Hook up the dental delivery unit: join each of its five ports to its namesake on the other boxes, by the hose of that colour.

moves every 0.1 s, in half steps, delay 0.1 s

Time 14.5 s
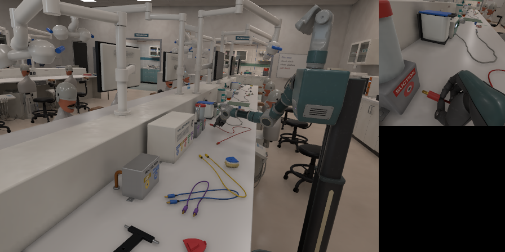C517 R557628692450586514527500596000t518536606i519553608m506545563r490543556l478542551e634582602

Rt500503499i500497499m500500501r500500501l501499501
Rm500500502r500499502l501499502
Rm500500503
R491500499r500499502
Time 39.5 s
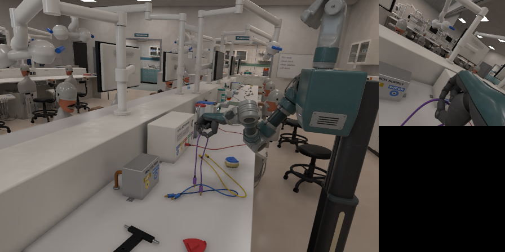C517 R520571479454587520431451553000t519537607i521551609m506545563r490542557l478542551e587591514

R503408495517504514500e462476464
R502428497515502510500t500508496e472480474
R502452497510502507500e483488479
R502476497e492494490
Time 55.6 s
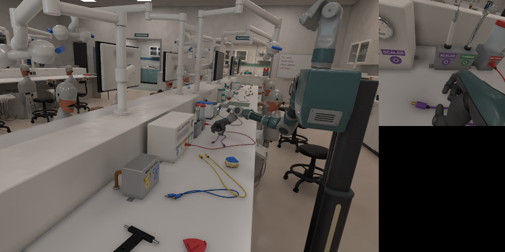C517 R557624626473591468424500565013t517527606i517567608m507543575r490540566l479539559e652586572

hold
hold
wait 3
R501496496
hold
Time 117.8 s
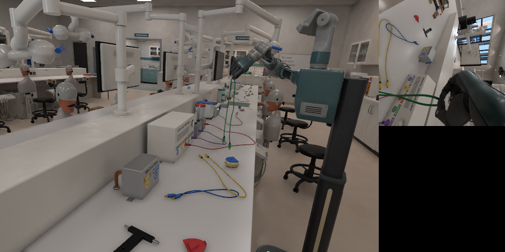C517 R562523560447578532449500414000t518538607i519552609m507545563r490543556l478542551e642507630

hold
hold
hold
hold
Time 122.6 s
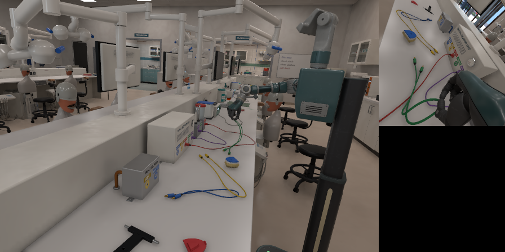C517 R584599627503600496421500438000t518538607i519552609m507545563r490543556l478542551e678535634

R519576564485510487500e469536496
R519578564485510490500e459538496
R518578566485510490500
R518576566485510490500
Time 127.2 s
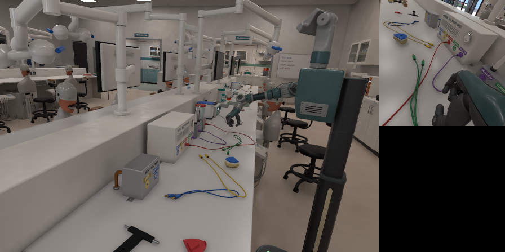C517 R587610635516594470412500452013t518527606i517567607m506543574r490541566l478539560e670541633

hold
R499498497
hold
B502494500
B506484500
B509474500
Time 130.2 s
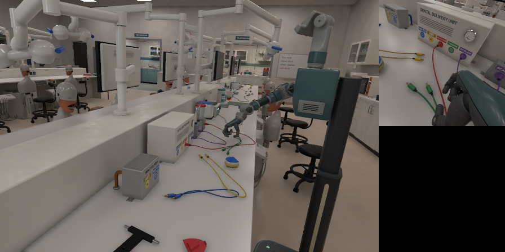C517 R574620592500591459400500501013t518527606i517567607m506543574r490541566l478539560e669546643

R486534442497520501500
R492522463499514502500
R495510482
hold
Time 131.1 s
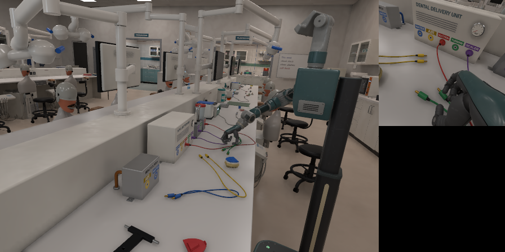C517 R572626583495591459401500512013t518527606i517567607m506543574r490541566l478539560e667556639

R492532465514504497500
R489542463518504498500
R491544467516504499500
R495540479513502499500
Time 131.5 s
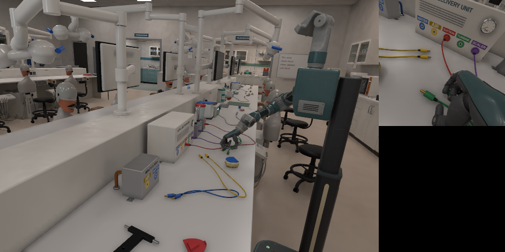C517 R570634577496595468401500514013t518527606i517567607m506543574r490541566l478539560e662566634

R500526490
R501516496
R505516496
Rr500499500
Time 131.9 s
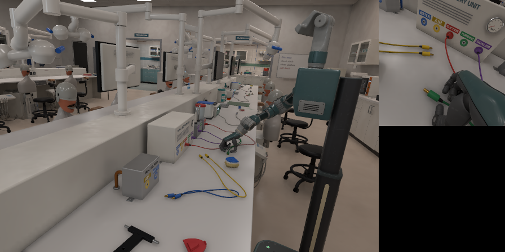C517 R569636576495596472401498514013t518527606i517567607m506543574r490541566l478539560e662568632

Rm501501500
hold
Rt500503500i500498500
R507506497t500505500i501495500
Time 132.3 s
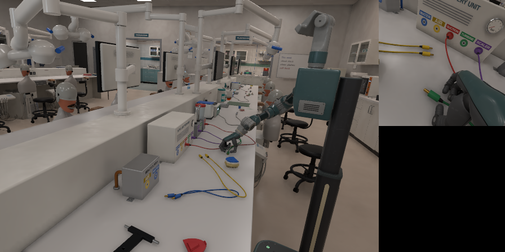C517 R569636576494596472401498514013t518527606i517567607m506544574r490540566l478539560e662568632

R508500496
Ri501495500
Ri500495501
Rt500501500
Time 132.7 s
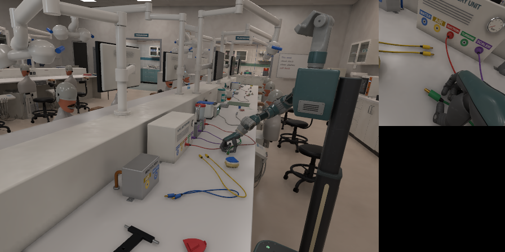C517 R569636576495596472401499514005t518532607i518561608m507544574r490540566l478539560e662568632

Rt500502500i500495500m500499500
Rt500503500i501494500
Rt500504500i501494500
Rt500504500i501495500
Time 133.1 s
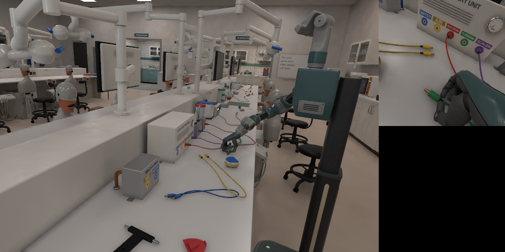C517 R569636576496596472401500514000t518534607i519555609m507543574r490540566l478539560e662568632

Rt500500499i500499498r500501500
Rt500504498i500496497m500500498r500501498l501501498
Rm500500497r500500497
R503498499t500504498i501495498m500500497r500500497l501500497e498490506
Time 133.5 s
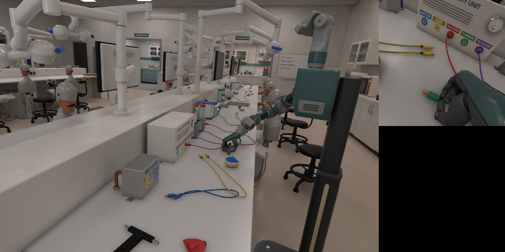C517 R569636576496596472401500514000t518536606i519553608m507543573r490540564l479540558e662568632

R504490498t501505498m500500497r500500497l500500498
R501470498t501506497i501494497m500500497r500500497l500500498
R502456497t501505498i501495498m500500497r500500497l501501498
R501454498t500503498i500497498m500500497r500500497l501501498
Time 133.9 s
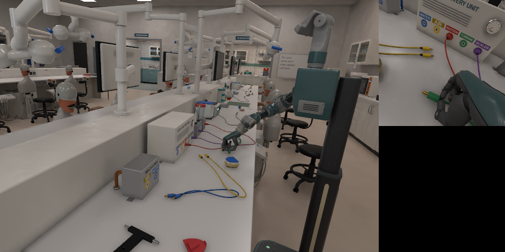C517 R570631576496596471401500514000t518535607i519553608m507544569r490540561l479540555e662565634

R501464498i501496498m500500497r500501498l500501498
R499480497
R499492497r500501500
hold
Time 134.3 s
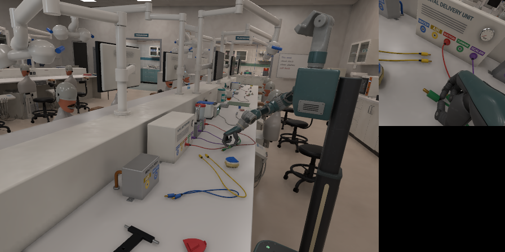C517 R570626576496596471401500514000t517535606i519552608m507544566r490541559l478541554e662563635

hold
hold
hold
hold
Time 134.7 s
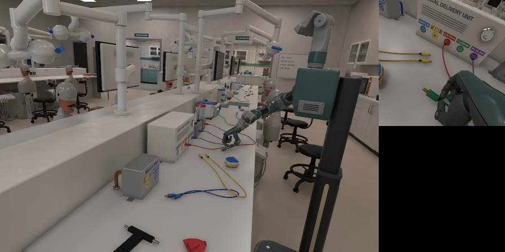C517 R570626576496596471401500514000t517535606i519552608m507544566r490541559l478541554e662563635

hold
hold
hold
hold
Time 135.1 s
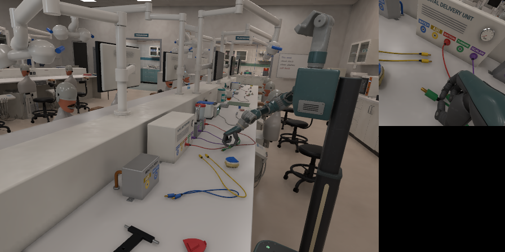C517 R570626576496596471401500514000t517536606i519552608m507544566r490541559l478541554e662563635

R498490506500506500500
R496478519499514502500
R493460542497528501500
R491444559494540501500
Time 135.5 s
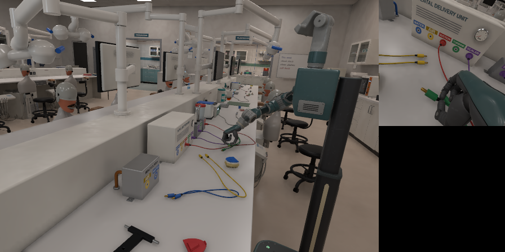C517 R569622580493595471403500524000t517536606i519552608m507544566r490541559l478541554e664562636

R487432569493548503500e521474515
R486428573495550504500
R488432577495552504500
R492446582495552504500
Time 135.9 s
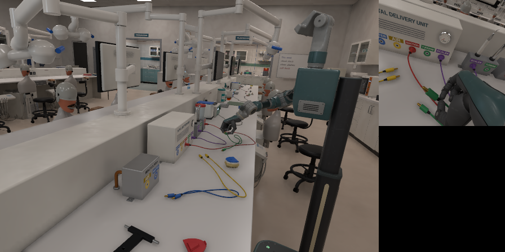C517 R566608596480594471417500556000t517536606i519551608m507544566r490541559l478541554e668557638

R496464590495552504500t501504498
R499480597497552505500t501503499
R504492600497552505500e521490505
R505500603495552507500m500500501e517492504
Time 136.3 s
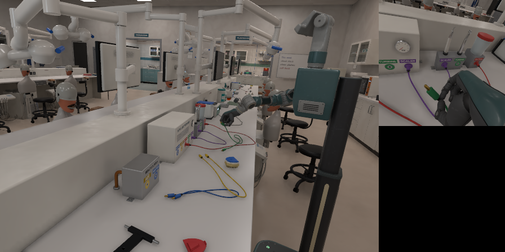C517 R565603616467592477443500582000t518536606i519551608m507544566r490541559l478541554e672555639

R500508599497552508500
R493518595498554506500
R480532586500554507500
R471546582500552507500
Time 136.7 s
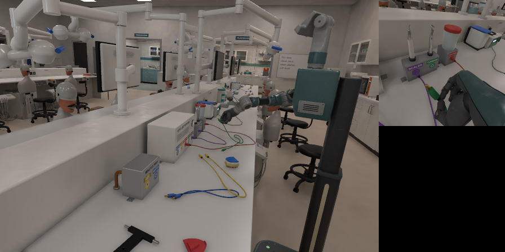C517 R563606636456589489477500597000t518536606i519551608m507544567r490541559l478541554e671558638

R465556575500552507500t500504498m500501499r500501499
R462558573503552507500t500505498i500496498m500501498l500500499e434540472
R459558567503548507500r500501498e427536469
R456556560503542507500t501506498i501495497m500500497r500501498l500501498
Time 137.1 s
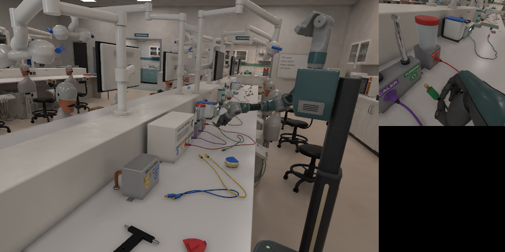C517 R555618653451587506512500599000t518536606i519552608m507545565r490542558l478541553e658566633

R457552545502530504500t501507497i502493496
R460544530503518502500r500501498
R468532515502508501500m500501499
R481522504t501508496i498494496
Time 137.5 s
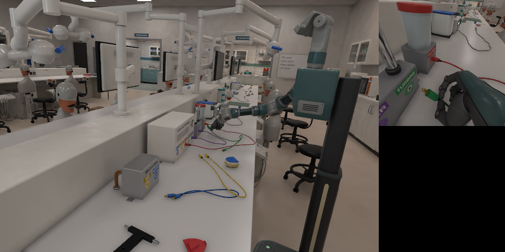C517 R547628661451586514528500596000t517536607i523550608m507545563r490543556l478542551e646571626

R491508499t501507497i497495497
Rt501505498i498497498
R499498497t502504498m500499502r500499501l501499501
Rm500499503r500499502l501499502
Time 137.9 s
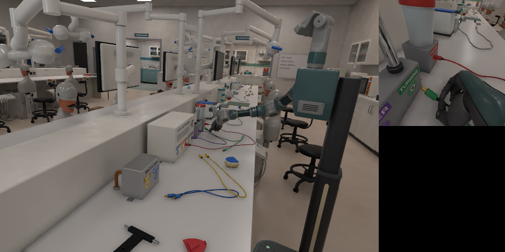C517 R546629661451586514527500596000t516537607i520551608m507545563r490543556l478542551e645572626

Rr500499503
Rm500500502
R508498496499496497500l500500501
R519498494497494491500
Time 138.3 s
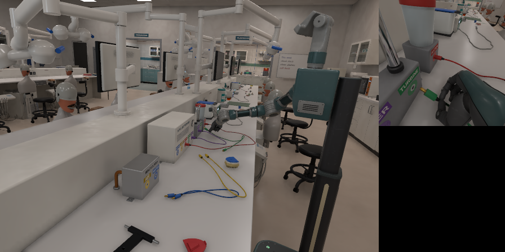C517 R547629661451586514527500596000t516537607i520551608m507544566r490542559l479541553e645572626

R536498493496490481500
R546498490494486474500
R546504490495484472500m500500501e522480520
R540512491496486478500
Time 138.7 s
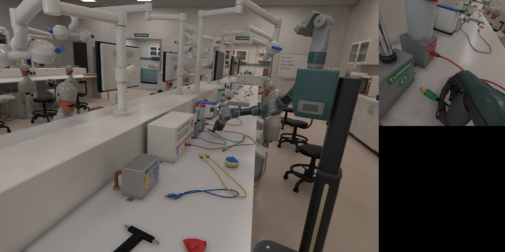C517 R555630659464593507518500598000t516537607i520551608m507544566r490542559l478541554e650569629

R526520494499490484500
R513524495498496492500
R505520496
R501514496
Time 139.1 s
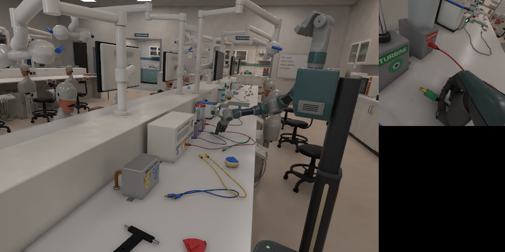C517 R559634659471596504514500599000t516537607i520551608m507544567r490542559l478541554e651569629

R499506497
hold
hold
hold
Rt502501502i500500502r500499501l500500501
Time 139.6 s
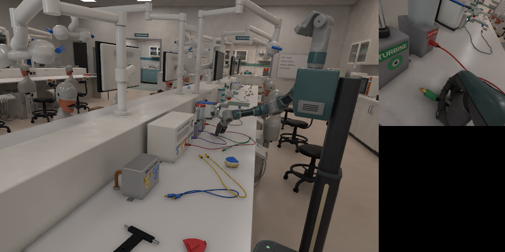C517 R559635659471596504514500599000t516537607i520551608m507544567r490542559l478541554e651569629

Rt501487513i496516514m500499503r500500502l500500502
Rt500470517i495539518m499500505r499501504l500500503
Rt500462514i496541513m499500506r499500504l501499505
Rt497464506i498542505m500499504r500499502l501498503
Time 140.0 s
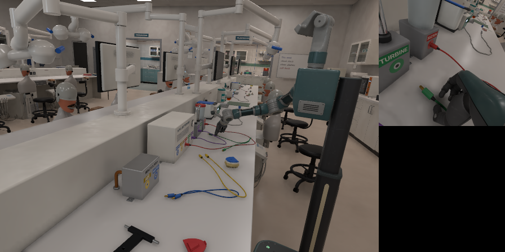C517 R558632658470595505514499599028t518514624i516570625m506544572r490542563l478540557e650569629

Rt498471498i499540496m500500502r500500502l501499503
Rt498489498i499535492m500500501r500500501
Rt498499500i499516495r500500501l500500501
Rt495506501i499498501r500499501
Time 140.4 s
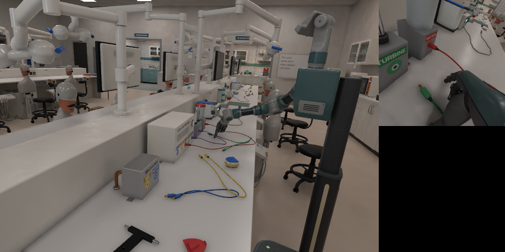C517 R559633660470595503514501599076t519487623i515613620m506544574r490542565l479539560e651569630

Rt494508502i499491504
Rt496509502i500485505
Rt497513503i500481505m500500498r500500499l500500498
Rt497517503i500479505m500500497r500500497l501500497
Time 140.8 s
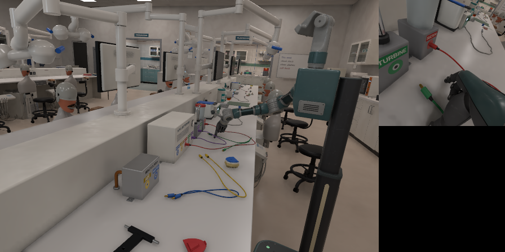C517 R558633659470595504514500599069t518490624i515605624m506544573r490541565l478539559e651569630

Ri500480504m500500497
Rm500500497r500500497l501501497
Rm500500497r500500497
hold
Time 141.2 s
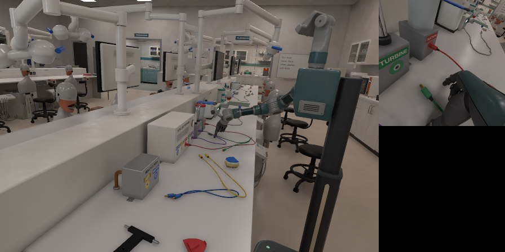C517 R558632659470595505514500599061t517495625i515598625m506544570r490541561l479540556e650569629

Rt498512502i500488502m500500497r500500497l500500498
hold
Ri500488502m500500497r500501497l500500498
hold
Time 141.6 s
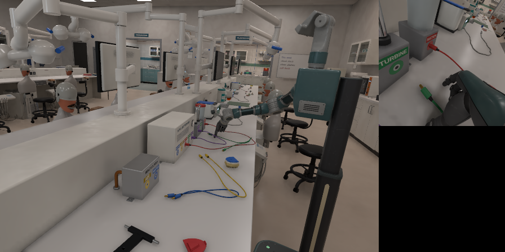C517 R558632659470595505514500599059t518496625i516597626m506544565r490542558l479540553e651569630

Rm500500497r500501498l500501498
hold
R503518495
R503512495m500501499r500501499l500501499
R503506495
R503494495
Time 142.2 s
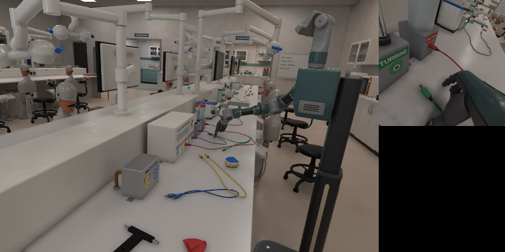C517 R558632659470595504514500599056t518498626i516595626m506544563r490542556l478541551e651569630

R503480495
R502470497
R502468497t499490498i499512498m500499511r500498510l501497509
R502478497
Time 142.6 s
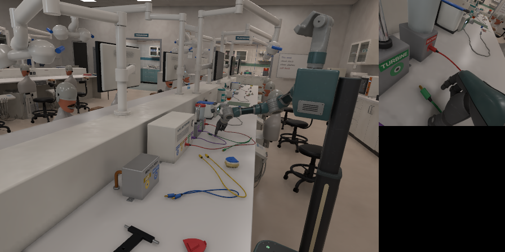C517 R559628659471596504514500599044t516506627i516586628m506545563r490542556l478542551e652567631

hold
R499496497t500496499m500500503l500500502
hold
hold
